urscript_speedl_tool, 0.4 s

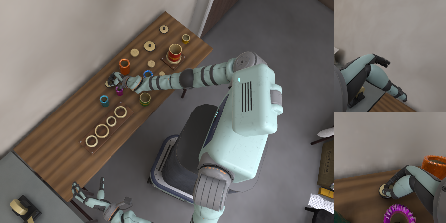R -175 1425 646, -69 69 -20, -28 0 96, 4, tips 13 28 104, 13 52 105, 5 37 62. L -179 1068 89, -34 28 90, 90 37 23, 81, tips 13 10 103, 18 -89 104, 3 -89 105. Base. Camera 1448, 9 94 32, 100 -10 0

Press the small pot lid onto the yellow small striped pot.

speedl(in_tool([0.047, 0.002, -0.048, -0.01, 0.00, 0.00]), a=5) # right
rq_move(254) # right
set_thumb([0.001, 0.005, -0.001]) # right
set_index([0.001, -0.005, -0.001]) # right
set_middle([0.000, 0.000, -0.006]) # right
speedl(in_tool([0.000, 0.000, 0.000, 0.00, 0.00, 0.00]), a=5) # left
rq_move(0) # left
set_thumb([0.000, 0.000, 0.000]) # left
set_index([0.000, 0.000, 0.000]) # left
set_middle([0.000, 0.000, 0.000]) # left
set_base([0.000, 0.000, 0.000])
